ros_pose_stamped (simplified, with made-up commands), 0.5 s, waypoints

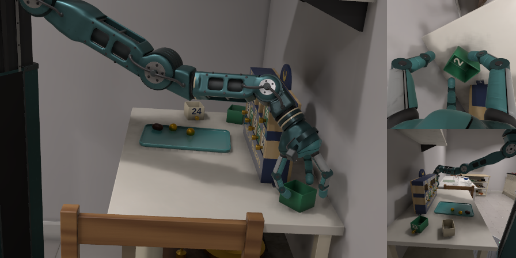R 762 119 55, 25 8 -96, -90 38 -21, 75, tips 0 -46 152, 39 23 152, -40 23 152. Base. Camera 1025 -971 583, -43 83 -35, 87 48 7
pose: {position: {x: 0.7620, y: 0.1193, z: 0.0549}, orientation: {x: -0.557, y: 0.820, z: -0.038, w: 0.129}}
gripper: {position: 0.0748}
thumb: {thumb_x: 0.0000, thumb_y: -0.0457, thumb_z: 0.1525}
index: {index_x: 0.0395, index_y: 0.0228, index_z: 0.1520}
middle: {middle_x: -0.0397, middle_y: 0.0229, middle_z: 0.1524}
base: {forward: 0.0000, left: 0.0000, turn_left: 0.000}

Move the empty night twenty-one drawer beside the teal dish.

pose: {position: {x: 0.7618, y: 0.1195, z: 0.0403}, orientation: {x: -0.556, y: 0.820, z: -0.039, w: 0.130}}
thumb: {thumb_x: 0.0000, thumb_y: -0.0441, thumb_z: 0.1525}
index: {index_x: 0.0385, index_y: 0.0225, index_z: 0.1521}
middle: {middle_x: -0.0388, middle_y: 0.0227, middle_z: 0.1524}
